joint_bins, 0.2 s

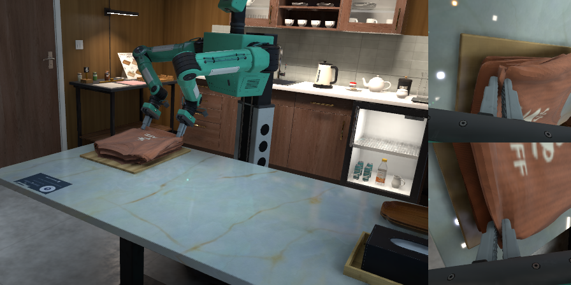R joints 77 59 -120 131 -162 52 -12, 453 -216 838, 51 22 -83, 76 34 55, 8. L joints 86 -7 -127 119 54 -92 70, 366 -11 838, 50 23 -84, 77 34 55, 7. Torso joints 678. Base. Camera 1310 1507 1338, -58 -76 -28, -80 59 6

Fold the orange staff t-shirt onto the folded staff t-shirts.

127 130 130 130 129 129 126 60 128 128 129 129 129 127 128 62 128 128 128 128
